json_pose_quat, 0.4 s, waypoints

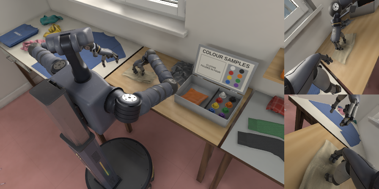R 525 121 16, -2 1 -100, -4 100 1, 41, tips 15 18 124, 24 75 125, 6 74 125, -10 40 66, -21 39 60. L 424 290 114, 0 0 -100, -88 48 0, 80, tips 15 1 124, 24 -94 126, 7 -94 126, -10 -40 66, -22 -39 60. Base. Camera -259 -649 1006, 47 47 -75, 61 -79 -11
{"right": {"position": [0.525, 0.121, 0.016], "rotation": [0.008, 0.020, -1.000, -0.003], "gripper": 0.041, "thumb": [0.015, 0.018, 0.124], "index": [0.024, 0.075, 0.125], "middle": [0.006, 0.074, 0.125], "ring": [-0.010, 0.040, 0.066], "little": [-0.021, 0.039, 0.060]}, "left": {"position": [0.424, 0.290, 0.114], "rotation": [0.001, 0.509, -0.861, 0.002], "gripper": 0.080, "thumb": [0.015, 0.001, 0.124], "index": [0.024, -0.094, 0.126], "middle": [0.007, -0.094, 0.126], "ring": [-0.010, -0.040, 0.066], "little": [-0.022, -0.039, 0.060]}, "base": [0.000, 0.000, 0.000]}

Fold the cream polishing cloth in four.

{"right": {"position": [0.525, 0.121, 0.014], "rotation": [0.010, 0.020, -1.000, -0.003], "gripper": 0.007, "thumb": [0.017, 0.041, 0.120], "index": [0.022, 0.064, 0.124], "middle": [0.006, 0.063, 0.123], "ring": [-0.009, 0.040, 0.061], "little": [-0.020, 0.040, 0.054]}, "left": {"position": [0.424, 0.290, 0.113], "thumb": [0.015, 0.000, 0.124], "index": [0.024, -0.093, 0.126], "ring": [-0.010, -0.041, 0.066], "little": [-0.021, -0.039, 0.060]}, "base": [0.000, 0.000, -0.001]}
